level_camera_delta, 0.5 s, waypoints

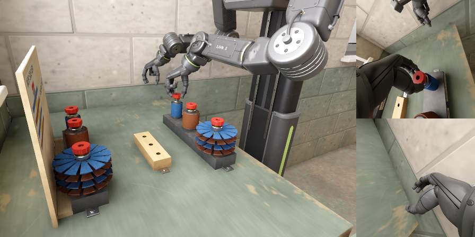R -113 246 1002, -2 100 2, -87 -3 49, 41, tips 12 12 104, 20 66 105, 5 66 105, -8 34 56, -18 33 50. L 5 232 774, 0 100 0, 88 0 -47, 27, tips 13 -19 104, 20 -59 106, 5 -57 105, -9 -34 53, -18 -33 48. Base. Camera 358, 1 39 92, 100 -4 0

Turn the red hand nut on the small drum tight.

R500500500500500500499t500500500i500500500m500500500r500500500l500499500 L500500501500609500485t502485496i499510497m500506497r500500497l500499497 B500500500
